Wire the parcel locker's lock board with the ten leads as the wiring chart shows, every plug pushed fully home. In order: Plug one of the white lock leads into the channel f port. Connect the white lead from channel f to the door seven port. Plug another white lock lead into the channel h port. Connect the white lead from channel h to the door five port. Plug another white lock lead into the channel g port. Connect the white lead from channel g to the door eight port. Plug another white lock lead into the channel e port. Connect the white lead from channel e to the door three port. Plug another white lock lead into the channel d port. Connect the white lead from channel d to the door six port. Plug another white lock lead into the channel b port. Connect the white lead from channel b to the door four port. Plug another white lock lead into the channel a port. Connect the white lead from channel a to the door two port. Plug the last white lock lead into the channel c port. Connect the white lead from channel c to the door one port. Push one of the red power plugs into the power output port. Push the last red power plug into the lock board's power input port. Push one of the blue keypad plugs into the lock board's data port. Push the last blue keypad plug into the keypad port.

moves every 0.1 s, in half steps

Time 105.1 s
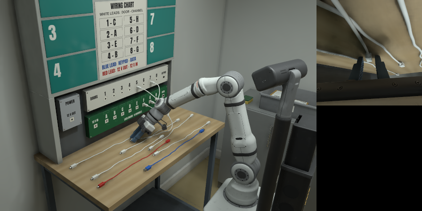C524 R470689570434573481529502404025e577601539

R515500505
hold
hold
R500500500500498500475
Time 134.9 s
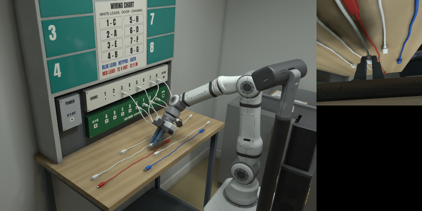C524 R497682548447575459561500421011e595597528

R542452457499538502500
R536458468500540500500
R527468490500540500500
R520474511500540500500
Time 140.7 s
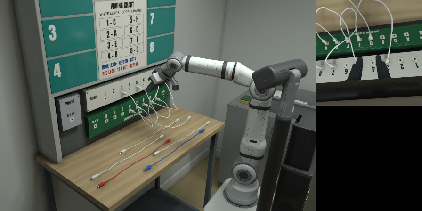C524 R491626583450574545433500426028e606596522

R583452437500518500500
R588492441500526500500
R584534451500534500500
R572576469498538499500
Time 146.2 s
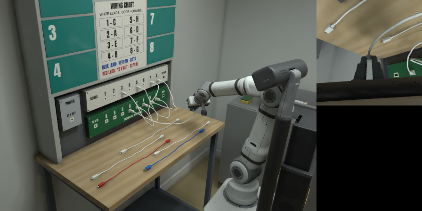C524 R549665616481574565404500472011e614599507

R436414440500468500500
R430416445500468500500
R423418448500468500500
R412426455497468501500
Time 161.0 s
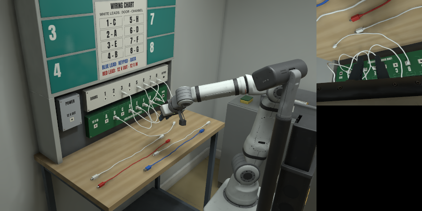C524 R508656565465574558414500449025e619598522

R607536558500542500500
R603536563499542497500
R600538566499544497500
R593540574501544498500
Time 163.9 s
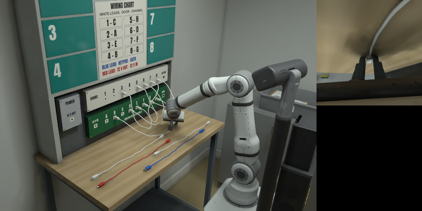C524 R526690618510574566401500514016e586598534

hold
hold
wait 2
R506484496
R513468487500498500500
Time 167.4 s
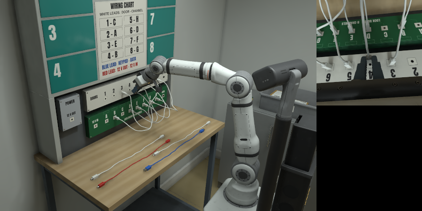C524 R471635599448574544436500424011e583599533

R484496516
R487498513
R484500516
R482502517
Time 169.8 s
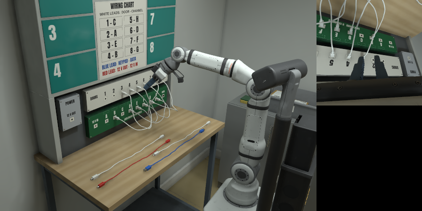C524 R486621578434574513481501402022e604596522

R531552439498458499500
R529566440499458497500
R527574439501458498500
R524582443501458498500
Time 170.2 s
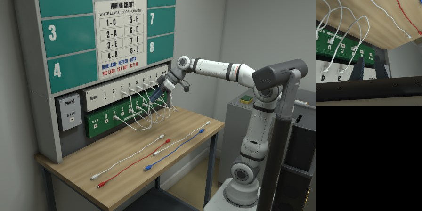C524 R493635564433574491514500401022e609597519

R522588446499458497500
R520594448499456497500
R517600451501456498500
R518604453500458500500
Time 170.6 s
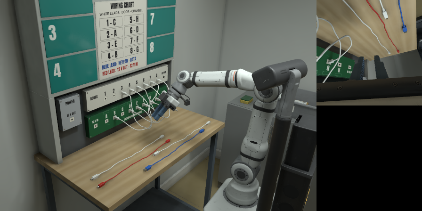C524 R497653553439574472542500409022e609597519

R519604456498458499500
R519602458499458497500
R515596461501460498500
R513578468500470500500
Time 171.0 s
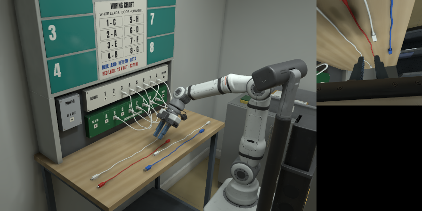C524 R501674545450575456566500425022e602596523

R512556479500478500500
R506528489
R501510496
hold
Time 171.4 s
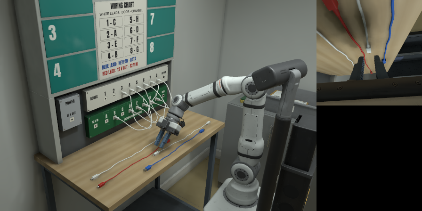C524 R502681542455574451573500432022e598596526

hold
R496518494500498500500
R491536490
R491542490
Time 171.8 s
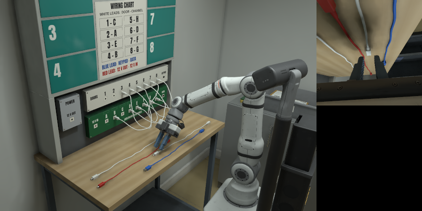C524 R501685541455574451574500432022e596597527

R496534494
R499518497
R500508500
hold
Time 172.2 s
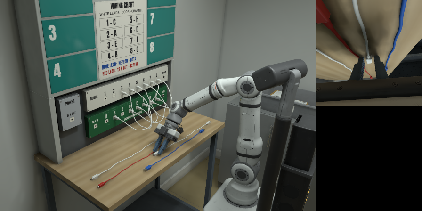C524 R501689540455574451574500433022e594597528

R500500500500500500478
hold
hold
hold
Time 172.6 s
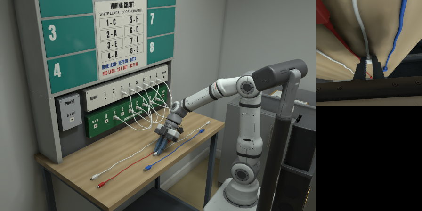C524 R501690540455574451574500433012e594597528

hold
hold
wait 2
R500476500
R497448501500504500500
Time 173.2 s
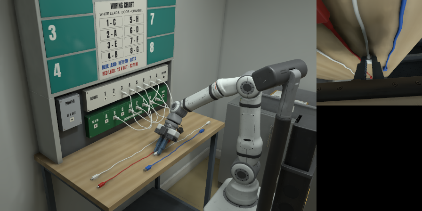C524 R501688540455574450574500433011e595597528

R494420500500518500500
R488410498499530502500
R484410499499536502500
R482418498499538502500
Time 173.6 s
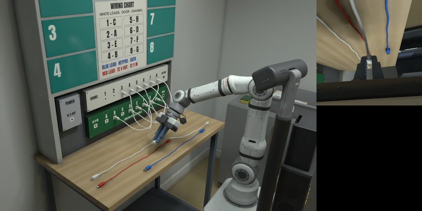C524 R499672540447574459561500421011e605596522

R477432500500540500500
R475442498500540500500
R472456501500540500500
R472468503499542502500
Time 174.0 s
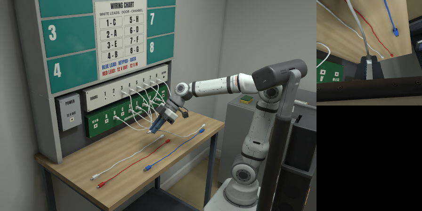C524 R494660540438575475537500407011e613597519

R469478504499542502500
R466488505499540502500
R463498509500540500500
R462504512500540500500
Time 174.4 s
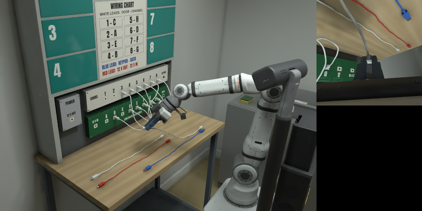C524 R487657541433574494509500400011e614597520

R458506517500540500500
R453508520499540502500
R447512524499542502500
R444514529499542502500
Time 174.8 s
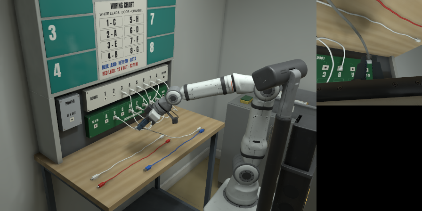C524 R478659545434574512481500402011e606596523

R439518536500540500500
R433518541500540500500
R428518545500542500500
R424516548500540500500
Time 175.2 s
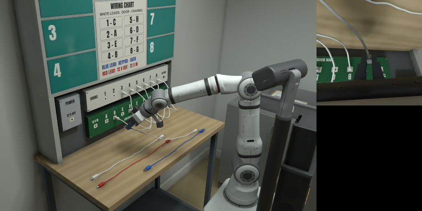C524 R465662553441575530454500411011e589597525

R420514555499536502500
R423512558501532503500
R436508550502520501500
R456502538502508501500
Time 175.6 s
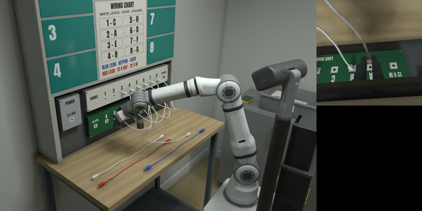C524 R449665564449574543436500423011e569602528

R478496522
R493498508499500502500
R500500500
hold
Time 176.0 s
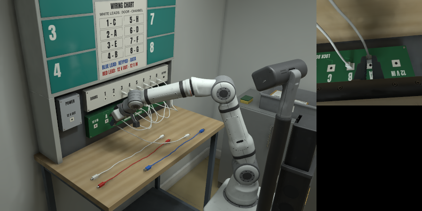C524 R447665566448574543436500423011e567603529

hold
R489498509502502501500
R480496516
R476498519
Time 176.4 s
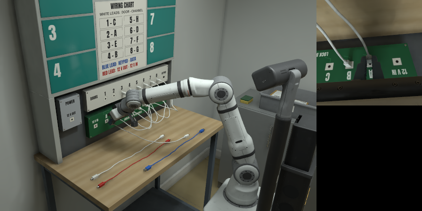C524 R444664568449574544435500424011e564604529

R482498515
R485498512
R485500514
R482500517
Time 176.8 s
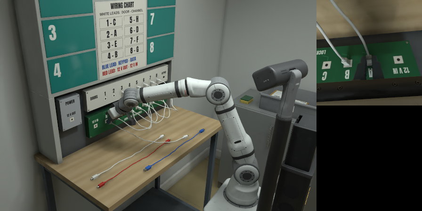C524 R442664570449575543435500424011e561605530

R481502519
R484502516
hold
hold
R491502508
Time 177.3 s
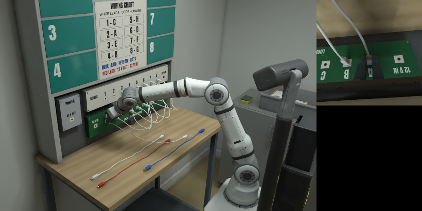C524 R441664571450575543435500424011e560606531

R495500502503500503511
hold
hold
R500500500
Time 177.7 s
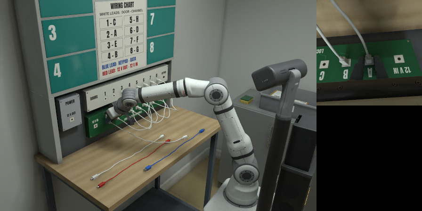C524 R440664571449574544435500424022e560606531

R505494498
R512478489
R524458481500504500500
R542436470500516500500
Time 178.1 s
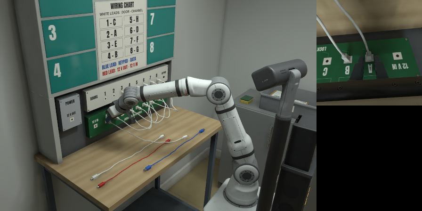C524 R443660569449574544435500424022e563604530

R556426466500528500500
R566430468500536500500
R568442473500540500500
R572456476500542500500
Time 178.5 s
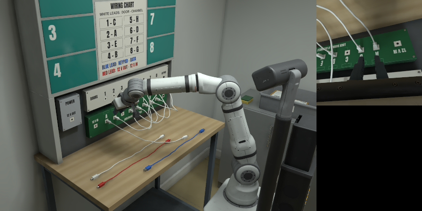C524 R455647563460574554420500441022e571601525

R574466481500542500500
R579478487500542500500
R578488493500542500500
R581500498501542498500
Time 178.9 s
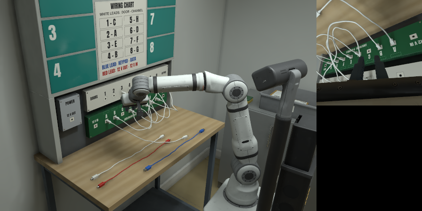C524 R468642560474573563407500462022e577600523

R583508503501542498500
R586520508498542499500
R587528513498542499500
R585536516498542499500
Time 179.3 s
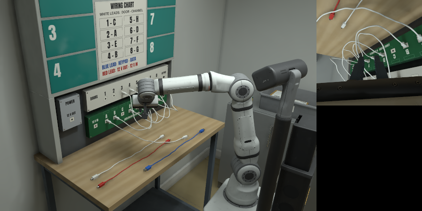C524 R485644561493574567400500490022e582598523

R583540518500542500500
R582544519500542500500
R580548519498542499500
R579552523498542499500
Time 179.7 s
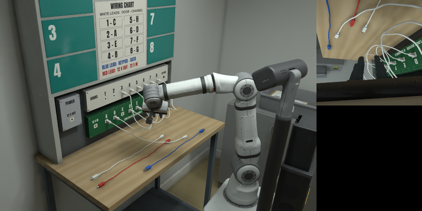C524 R504654565515574566403500523022e586598524

R576552524500542500500
R574554523501542498500
R572556524498542499500
R569558526498540499500
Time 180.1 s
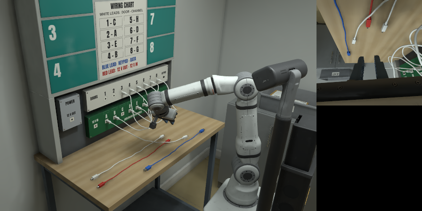C524 R517663570531574560412500547022e588597525

R567560527500540500500
R563560526500540500500
R557558526500538500500
R548546521500530500500
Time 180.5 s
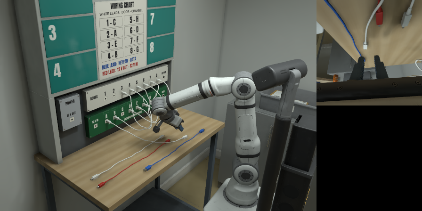C524 R532677576548574547430500572022e586598528

R533532513500520500500
R519516506500510500500
R506506502500504500500
hold
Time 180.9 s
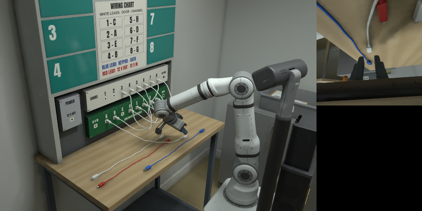C524 R536681578552574542438500578022e585598529

hold
hold
R507518504
R509536510
R509542510
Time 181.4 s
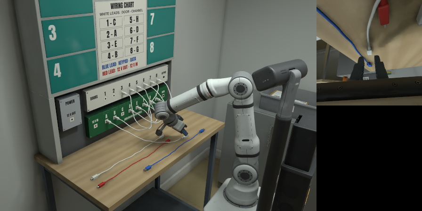C524 R537685579553574542438500578022e584598529

R504532506
R504518501
hold
hold
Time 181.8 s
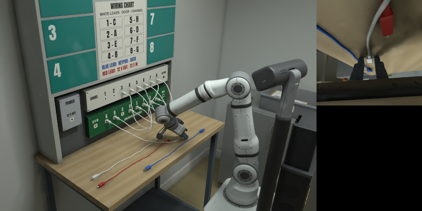C524 R538689579553574542438500578022e583598530

R500500500498500499478
hold
R500500500500500500500
hold
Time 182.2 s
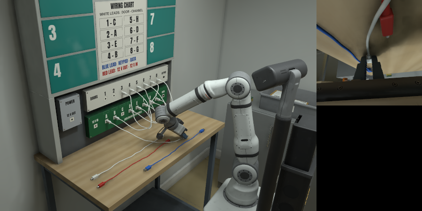C524 R538689579553574542438500578011e582598530

hold
hold
R498476499
R496450499500496500500
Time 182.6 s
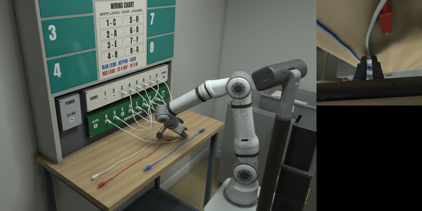C524 R538687579553574542437500578011e583598530

R487422494500484500500
R480408491500472500500
R473404487500464500500
R470410483500462500500
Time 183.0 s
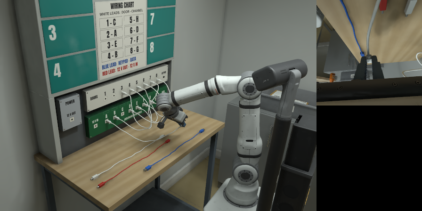C524 R534669577543575551423500564011e592597526

R465422480501460498500
R461430478501460498500
R458440480500460500500
R455446478500462500500
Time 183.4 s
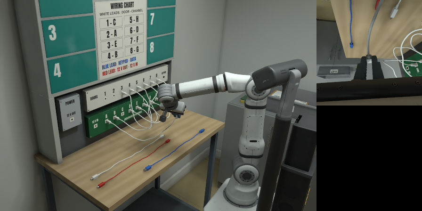C524 R527656573529574560410501543011e599596524

R450454479500462500500
R446458478502460501500
R444462477502460501500
R443464476500460500500
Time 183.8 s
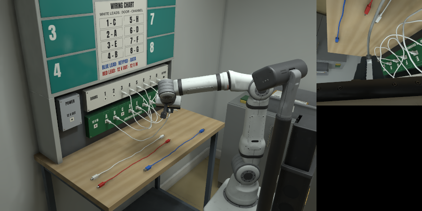C524 R515647568510574567401500514011e601596524

R439468479500462500500
R441472482500460500500
R439474481500460500500
R436476483500460500500
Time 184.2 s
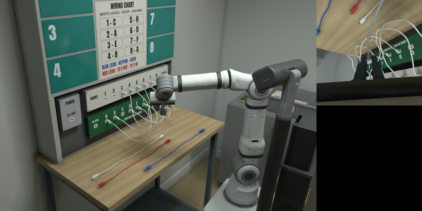C524 R503641564491574567401501486011e600596524

R434478488499460502500
R433480492499460502500
R431480498499460502500
R427484503502460501500
